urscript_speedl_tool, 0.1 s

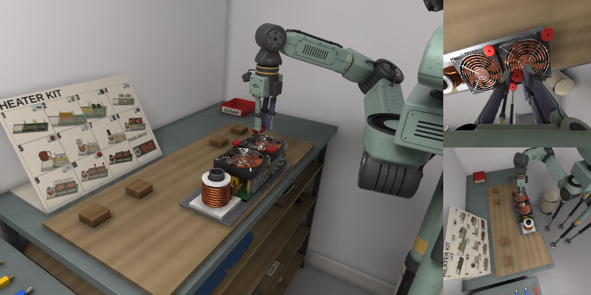R 133 340 902, 0 100 0, 74 0 68, 22. Base. Camera 514, 2 42 91, 100 -4 0

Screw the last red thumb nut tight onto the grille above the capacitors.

speedl(in_tool([-0.069, -0.173, -0.008, -0.02, 0.00, -1.44]), a=5)
rq_move(227)
set_base([0.000, 0.000, 0.00])
